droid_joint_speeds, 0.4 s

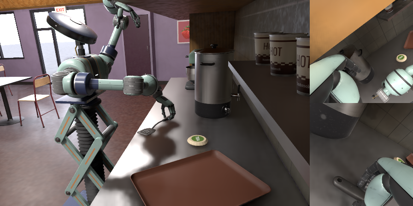R joints 88 -2 -103 90 54 -95 119, 517 91 919, 0 -1 -100, 91 -41 1, 33, tips 15 22 124, 21 69 126, 4 70 125, -12 71 122. L joints 160 32 -85 97 -59 107 -109, 301 97 1462, 0 0 -100, -100 0 0, 96, tips 15 12 123, 21 -106 124, 4 -106 125, -13 -107 122. Torso joints 419. Camera 718 -1185 1431, -20 93 -31, 98 20 -5

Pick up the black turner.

[0.00, 0.00, 0.00, 0.00, 0.00, 0.00, 0.00, 0.80, 0.000, 0.013, 0.000, 0.000, -0.019, 0.000, 0.000, -0.015, 0.000, 0.000, -0.016, 0.000, 0.00, 0.00, 0.00, 0.00, 0.00, 0.00, 0.00, 0.00, 0.000, 0.000, 0.000, 0.000, 0.000, 0.000, 0.000, 0.000, 0.000, 0.000, 0.000, 0.000, 0.000]
